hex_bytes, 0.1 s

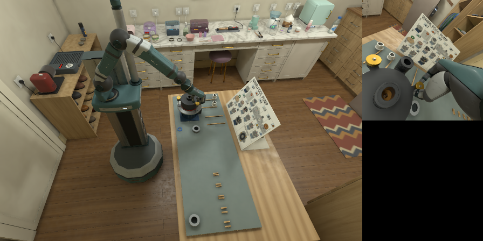R 103 847 827, 0 100 0, 99 0 -11, 11, tips 16 29 125, 16 64 126, 7 45 69. Base. Camera 1921, 0 78 63, 100 0 0

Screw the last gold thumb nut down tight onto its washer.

800800800800800800D3F7EC7FC80E800800800800800800800800800
